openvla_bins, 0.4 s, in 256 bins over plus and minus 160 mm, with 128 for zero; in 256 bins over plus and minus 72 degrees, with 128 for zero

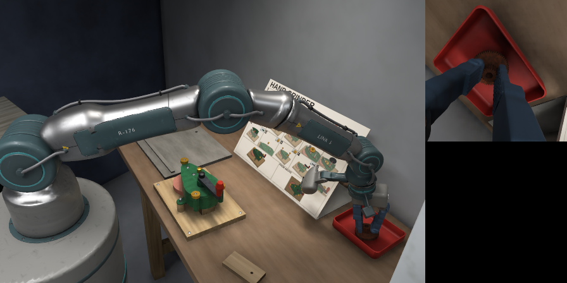R 414 235 991, 24 81 54, -89 -5 46, 20. Base. Camera 759, 1 -84 -54

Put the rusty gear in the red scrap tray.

127 131 130 128 128 128 29 128 128 128
